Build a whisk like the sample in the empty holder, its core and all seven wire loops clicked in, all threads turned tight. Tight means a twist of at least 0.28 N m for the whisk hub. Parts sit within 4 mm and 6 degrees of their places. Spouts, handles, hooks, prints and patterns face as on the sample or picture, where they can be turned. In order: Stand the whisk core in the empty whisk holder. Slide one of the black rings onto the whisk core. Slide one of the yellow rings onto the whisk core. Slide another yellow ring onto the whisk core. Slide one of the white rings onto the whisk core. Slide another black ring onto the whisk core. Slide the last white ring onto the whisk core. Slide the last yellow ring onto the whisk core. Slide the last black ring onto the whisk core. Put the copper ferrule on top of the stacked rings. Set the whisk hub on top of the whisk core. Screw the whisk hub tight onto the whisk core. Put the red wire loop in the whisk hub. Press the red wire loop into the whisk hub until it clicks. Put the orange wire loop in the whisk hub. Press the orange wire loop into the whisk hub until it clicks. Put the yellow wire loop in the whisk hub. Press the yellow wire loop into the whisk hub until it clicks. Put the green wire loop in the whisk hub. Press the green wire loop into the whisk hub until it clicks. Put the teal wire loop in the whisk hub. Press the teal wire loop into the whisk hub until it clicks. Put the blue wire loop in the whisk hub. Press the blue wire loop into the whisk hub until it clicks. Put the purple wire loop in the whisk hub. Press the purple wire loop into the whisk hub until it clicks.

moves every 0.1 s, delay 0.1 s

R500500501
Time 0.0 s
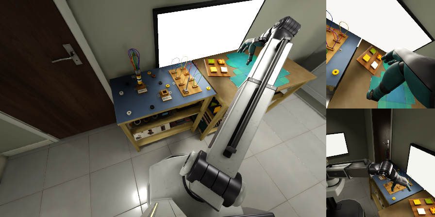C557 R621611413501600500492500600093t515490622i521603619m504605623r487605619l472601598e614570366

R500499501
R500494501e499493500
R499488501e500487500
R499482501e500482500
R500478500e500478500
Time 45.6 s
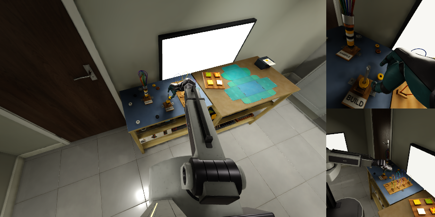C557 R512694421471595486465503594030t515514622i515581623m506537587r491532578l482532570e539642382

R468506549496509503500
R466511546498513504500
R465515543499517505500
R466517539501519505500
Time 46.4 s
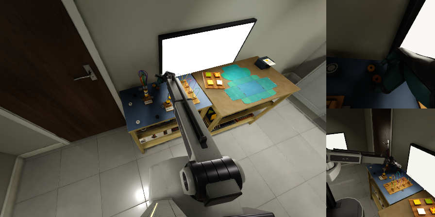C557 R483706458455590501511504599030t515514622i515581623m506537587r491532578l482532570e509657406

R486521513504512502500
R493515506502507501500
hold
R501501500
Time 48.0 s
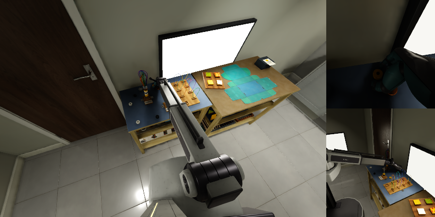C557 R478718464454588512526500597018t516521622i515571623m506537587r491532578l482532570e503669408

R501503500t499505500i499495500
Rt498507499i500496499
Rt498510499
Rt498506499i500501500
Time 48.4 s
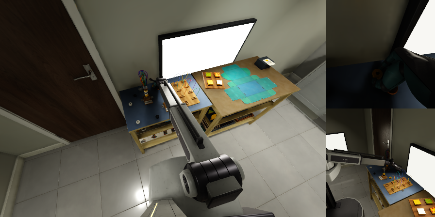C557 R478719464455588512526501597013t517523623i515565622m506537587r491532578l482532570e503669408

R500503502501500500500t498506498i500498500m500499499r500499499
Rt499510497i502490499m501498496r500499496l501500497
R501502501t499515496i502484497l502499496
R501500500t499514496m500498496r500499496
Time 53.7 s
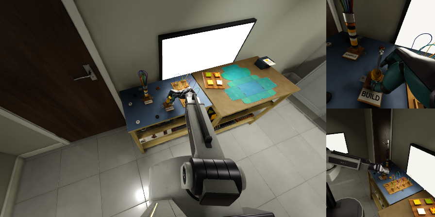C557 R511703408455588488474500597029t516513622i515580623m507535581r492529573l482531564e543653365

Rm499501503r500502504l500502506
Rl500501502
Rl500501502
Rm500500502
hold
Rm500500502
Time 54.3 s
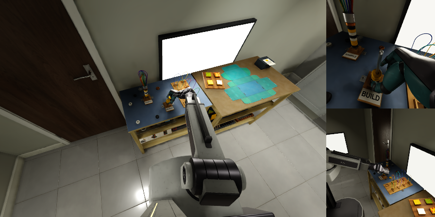C557 R511703408455588488474500597030t515514622i515582623m506536586r492532578l482532570e543653365

Rl500500501
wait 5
R502494501500499500500
R505482501500497499500
R506468500500493499500
R504455499500488498500
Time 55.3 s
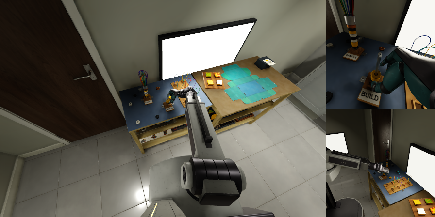C557 R512695408456589486469500595030t515514622i515582623m506536586r492532578l482532570e545646366

R492451496501485498500
R475454490501486497500
R460462486501489497500
R451471484502493498500
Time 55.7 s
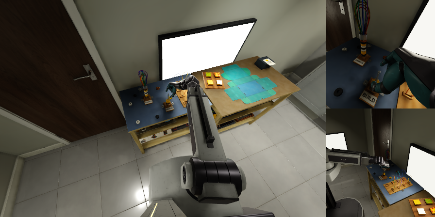C557 R505677405464591480453501588030t515514622i515582623m506536586r492532578l482532570e538629367

R446479483502495499500
R445484482501497499500
R444487483501498499500
R443490485501499499500
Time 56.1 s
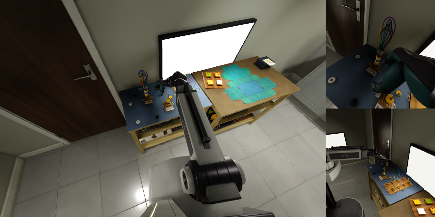C557 R482668397468593480447500585030t515514622i515582623m506536586r492532578l482532570e518622360

R442494486501500499500
R442497486501501499500
R442501488501502500500
R442505491501503500500
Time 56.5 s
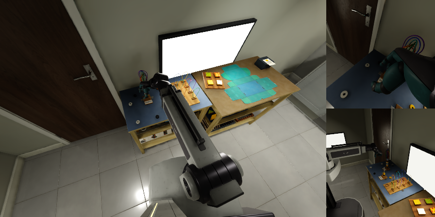C557 R456666390471594482448500585030t515514622i515582623m506536586r492532578l482532570e497620355

R444513496501505499500
R448523501501506499500
R458534510501507500500
R472544519500509500500
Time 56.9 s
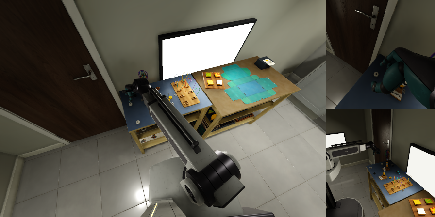C557 R432674389471595485454500589030t515514622i515582623m506536586r492532578l482532570e476628354

R486550525500510501500
R498553529500510501500
R506553530500509501500
R510550529500508501500
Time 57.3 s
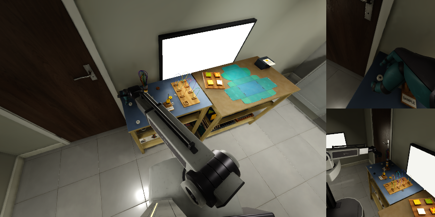C557 R430699398468594490468500595030t515514622i515582623m506536586r492532578l482532570e473648359

R511543523499506500500
R509533515499504500500
R507520509
R504508504
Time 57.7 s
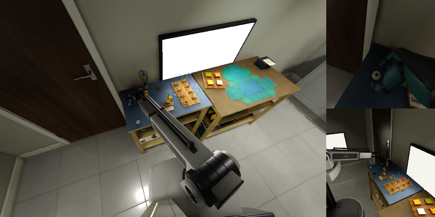C557 R430713409467594490474501597030t515514622i515582623m506536586r492532578l482532570e471659368

hold
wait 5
R500499501
hold
hold
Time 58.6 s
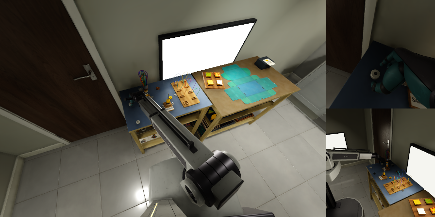C557 R430713409467594491474500597030t515514622i515582623m506536586r492532578l482532570e471660368

hold
R499507501t500502500
R497513502501501500500t500506500i500496500
R497513502t500509500i500493500
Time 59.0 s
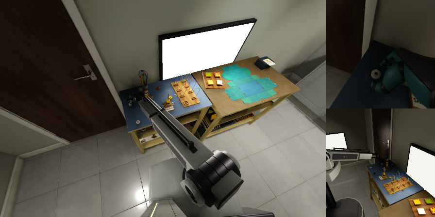C557 R429716409467594492475500597027t515516622i515581623m506536586r492532578l482532570e470662368

R499511501t500509500i500492500
R500506501i500492500
R501502501t500504500i500492500
Rt499504500i500492499
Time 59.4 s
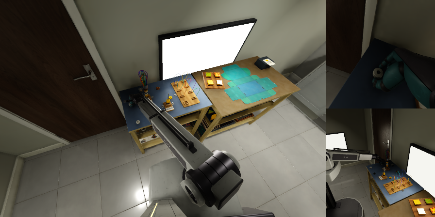C557 R428718409467594492475500597013t516524622i515569623m506536586r492532578l482532570e469665368

Rt499507500i500493499
Rt499501500i500497500
Rt500507498i501493499m500499498r500499497l501500498
Rt500512496i502486498m500498496r500499496l502499496
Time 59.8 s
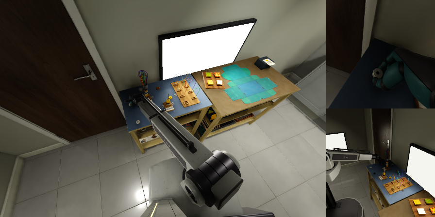C557 R428718410467594492475500597011t516525622i515566623m506536586r492532578l482532570e469665369

Rt500514495i502486497m500498496r500499496
R500499501t500516495i502485496m501498496r500499496l502499496
R500492499499500501500t500517495i502485496m501498496r500499496l501499496
R500483495499500502500t501511498i502489498m500499496r500499496l501499496
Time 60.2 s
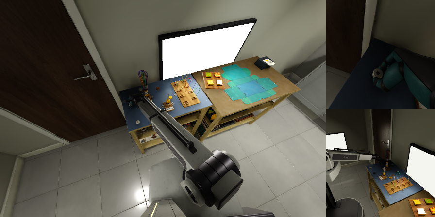C557 R428717409467594491475500597008t515526621i515564622m507533581r492530573l483530564e469664368

R504475487498501505500t501507499i501493499m500499496r500499496l501500496
R511471480497502506500m500499496r500499496
R526470481497502505500t501509498i501492499m500499496r500499496
R539471486498501504500t501511497i501491498m500500497r500499496l500501499
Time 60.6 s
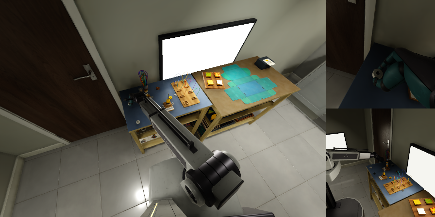C557 R437706398460591489477502597008t515525622i516564623m507532576r492529569l484530560e481655358

R547473492t502513497i502490498m500500497r500500496l500501498
R550475497499499500500t502514496i502488497m500500497
R550476501500499499500t502515496i502486497m500500497r500500497l500500499
R550477502500499499500t502516495i502484496m500500497r499500497
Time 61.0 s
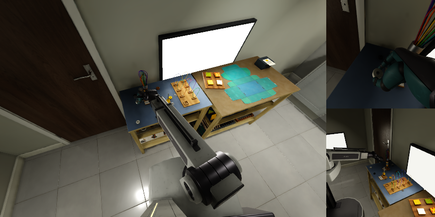C557 R457692399459590489477502597007t516526622i516565623m507532572r492529565l483531557e496644357

R551479503500499498500
R552479505501499498500l501500500
R552479506501498498500r500500498
R552480506501499497500
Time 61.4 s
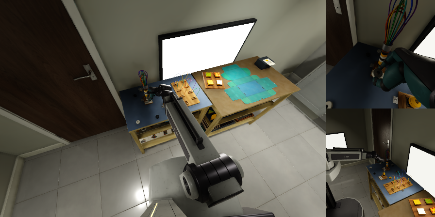C557 R477684401461591489475501597007t516526622i516564623m507532570r492529564l483531557e514636357

R552481508501500497500
R551482510501499497500
R549485512501499497500
R546489512501500497500
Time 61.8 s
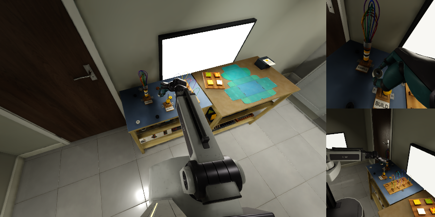C557 R502676405465593491474500597007t516526622i516564623m507532570r492529564l483531557e530629359

R535496510
R522502508501500499500
R510503505t501513496i501487497
R503502502500501499500t501512497i501488498m500500499
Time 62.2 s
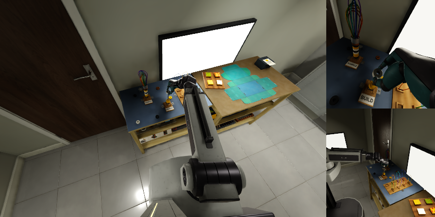C557 R510676407466594492474499597007t516526622i516564623m507532570r492529564l483531557e538628361

Rt501508498i501493499
Rm500500501r500501499l501500502
Rm500501503r500501500l501500503
hold
R500500501501500498500
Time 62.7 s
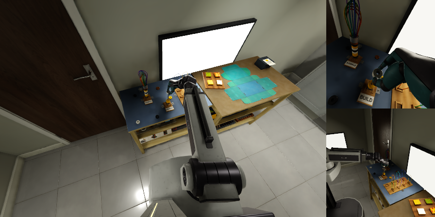C557 R510676407467594492475500597008t516525622i516565623m507533572r492529565l483531558e538628361

R499501502502500493500
R499503503502500491500
R499505502501499492500m500500501r499500500
R499508502501500494500
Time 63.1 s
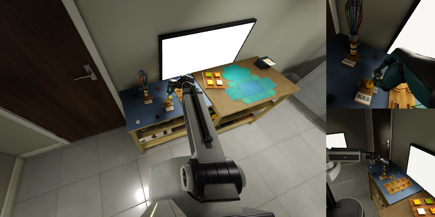C557 R510677408476597494475500597008t516525622i516565623m507533573r492529566l483531558e534628360

R500511501501500497500
R500516500
R501525501
R501532501
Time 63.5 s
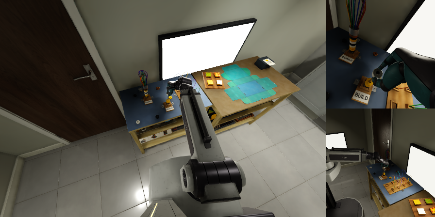C557 R510685408480598495474500597008t517525622i516565623m507533573r492529566l483531559e533633360

R501536500
R500532500t501509498
R500524501t501511497i501491498m500500499r500500498
R501514501t501509498i501493499m500500498r500500497l501500500
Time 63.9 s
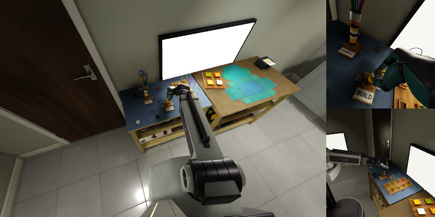C557 R510697408480598495474500597009t517525622i516565623m507533573r492529566l483531559e533644361

R501505501m500500499r500500498
Rm500500501l501500501
Rt500508498i500493499
Rr499500500
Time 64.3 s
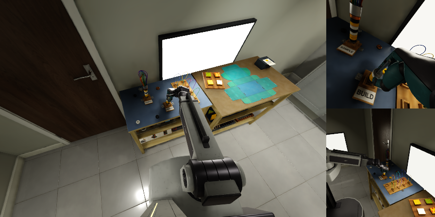C557 R510700408480598495474500597009t517525622i516565623m507533573r492529566l483530558e533645361

Rt500504499i500497499l500500501
Rt500501500i501500500m500500499r500500499l500500499
Rt500499500r500500499l500500499
Ri500501500l501500500
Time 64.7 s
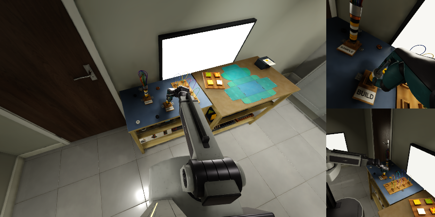C557 R510700408480598495474500597010t517524622i516566623m507533573r492529566l482530558e533645361

Rt500499500
Rt500499500i499501500
Rt500495500i500505501m500500501r500500501
Rt499493500i500510501m500500506r500501504l500500504
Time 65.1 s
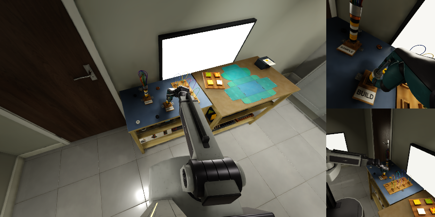C557 R510700408480598495474500597013t517522622i515568623m507533573r492529566l483530558e533645361

Rt499491500i500512500m500501505r499501506l500501508
Rt499492500i500510500m500500507r499501506l500501506
Rt499496500m499500506r499502505
Rt499500500m499501506r500501503l500501502
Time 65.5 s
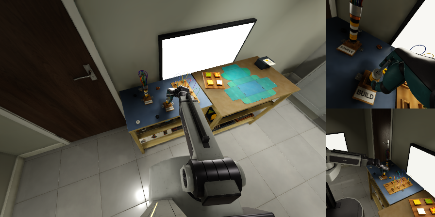C557 R510700408480598495474500597028t516513622i516580623m507533580r491530573l482531564e533645361

R502493501500499500500r500501503l500501502
R505482503500497500500m500501503l500501502
R509469505501492499500i499500500m500501502r500500503l500501505
R514457505503486499500m500502502r500500502
